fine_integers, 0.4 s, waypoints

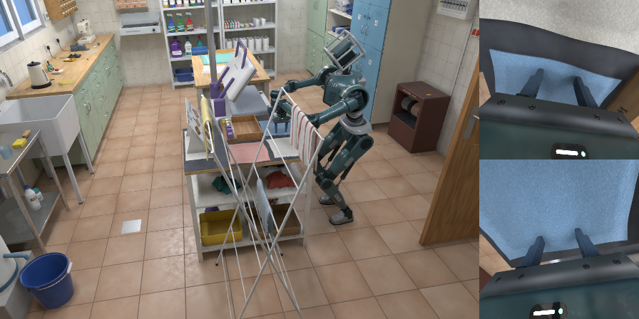R 456 -184 16, 0 -1 -100, 100 -4 0, 60. L 460 9 24, 1 -1 -100, 100 -3 1, 59. Base. Camera 1034 2109 1134, -11 -84 -52, -99 15 -4
45585,-18448,1641,22582,21796,-144,6001,46042,880,2364,22444,21850,3,5938,0,0,0

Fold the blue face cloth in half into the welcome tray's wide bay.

45585,-18449,1241,22587,21800,-147,6002,46145,869,1860,22437,21842,8,5938,-3,-6,0
